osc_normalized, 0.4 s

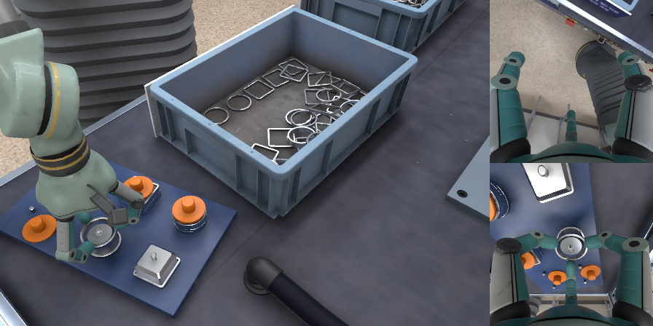R -16 -722 45, 0 -1 -100, -99 -11 0, 44, tips 0 -31 133, 26 14 133, -25 14 132. L 481 107 378, 0 0 -100, 0 -100 0, 142, tips 0 82 147, 71 -41 147, -71 -41 147. Base. Camera 117 -1097 546, 15 67 -73, 98 -21 0

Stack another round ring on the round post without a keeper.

[-0.003, 0.006, -0.082, 0.004, 0.002, -0.001, 0.59, 0.000, 0.000, 0.000, 0.000, 0.000, 0.000, 0.000, 0.000, 0.000, 0.000, 0.000, 0.000, 0.000, 0.000, 0.000, -1.00, 0.000, 0.000, 0.000, 0.000, 0.000, 0.000, 0.000, 0.000, 0.000, 0.000, 0.000, 0.000]
